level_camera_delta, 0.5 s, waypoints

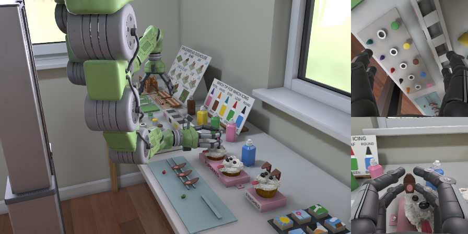R 146 543 1159, 94 10 32, 32 0 -95, 13, tips 18 -15 146, 18 15 146, -18 17 147, -18 -17 147. L -99 471 1494, 0 100 0, 99 0 -16, 126, tips 18 74 147, 18 -74 147, -18 -74 147, -18 74 147. Base. Camera 639, -1 37 93, 100 2 0

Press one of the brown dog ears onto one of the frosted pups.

R498501501499496500516t500492500i500508500m500489492r500512492 L500500500 B500500500
